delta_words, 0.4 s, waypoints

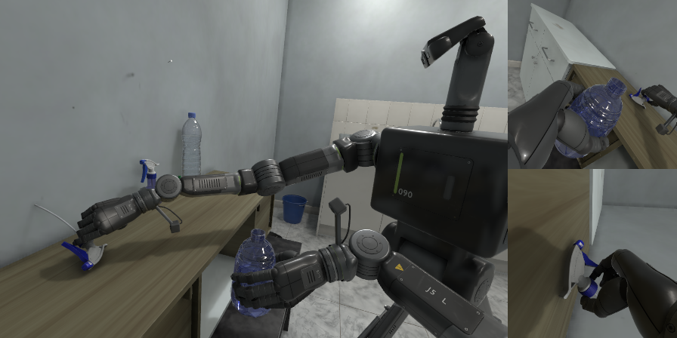R -386 338 538, -82 58 3, -15 -17 -97, 18, tips 15 24 124, 15 69 126, 6 43 74, -10 40 66, -21 39 60. L 17 307 419, -76 38 52, 56 0 83, 67, tips 16 -7 124, 20 -87 125, 4 -90 125, -13 -93 122, -28 -90 109. Camera 385, 2 24 97, 100 -7 0

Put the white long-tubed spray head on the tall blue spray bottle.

R right 0 close 17t501518495i502481494m500500497r500500497l501500497 L up 1 close 15t499460492i500521498m500511498r500506501l501499500
